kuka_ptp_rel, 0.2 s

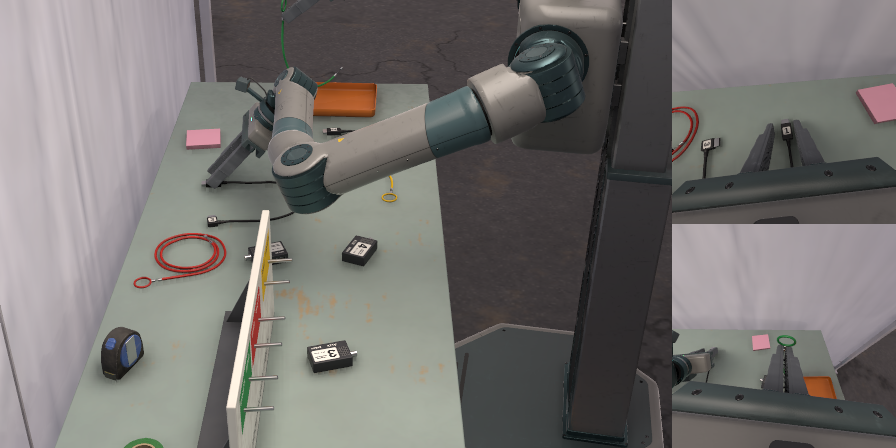R joints 98 46 -83 134 -127 93 -94, 626 -190 277, 77 0 -64, 0 -100 0, 3. L joints 68 22 -82 102 28 -94 -90, 724 93 25, 65 17 -74, 26 -97 1, 36. Torso joints 643. Base. Camera 97 1801 1055, 18 -82 -54, -98 -21 -1

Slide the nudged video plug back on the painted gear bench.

R: GRIP(0.4)
L: PTP_REL {A1 2.87, A2 0.36, A3 1.36, A4 2.65, A5 1.38, A6 -3.12, A7 -0.39}
